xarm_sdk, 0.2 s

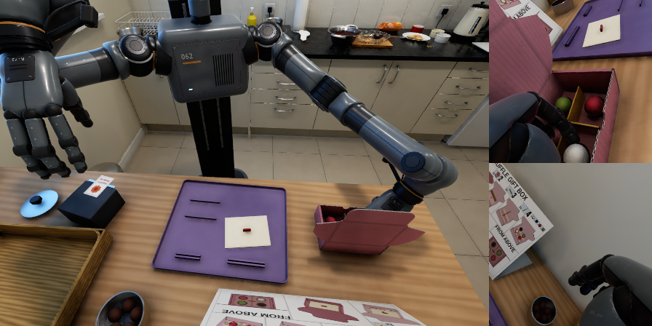R 538 -280 1239, 0 0 -100, 100 0 0, 96, tips 17 -13 122, 29 106 123, 6 107 125, -18 107 121. L 667 323 900, -20 6 -98, -39 91 13, 17, tips 17 -23 124, 26 -69 125, 6 -44 68, -13 -41 60. Camera 884 -88 1481, -66 18 -73, 27 96 -1
right.set_servo_cartesian([538.5, -279.8, 1239.3, -180.0, 0.0, 90.0])
right.set_gripper_position(850)
right.move_thumb(16.8, -12.7, 121.9)
right.move_index(29.1, 106.0, 123.5)
right.move_middle(5.6, 107.0, 124.6)
right.move_ring(-18.0, 106.8, 121.1)
left.set_servo_cartesian([667.0, 322.5, 899.9, 172.5, -9.0, -155.6])
left.set_gripper_position(148)
left.move_thumb(16.7, -23.1, 123.8)
left.move_index(25.5, -68.8, 124.9)
left.move_middle(5.6, -43.8, 68.2)
left.move_ring(-13.4, -41.4, 60.1)

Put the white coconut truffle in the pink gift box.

right.set_servo_cartesian([538.2, -279.8, 1239.4, -180.0, 0.0, 90.0])
left.set_servo_cartesian([667.0, 323.5, 891.9, 172.5, -8.9, -155.6])
left.set_gripper_position(20)
left.move_thumb(17.2, -25.6, 123.3)
left.move_index(25.0, -66.3, 124.4)
left.move_middle(5.6, -43.8, 68.1)
left.move_ring(-13.3, -41.5, 60.0)
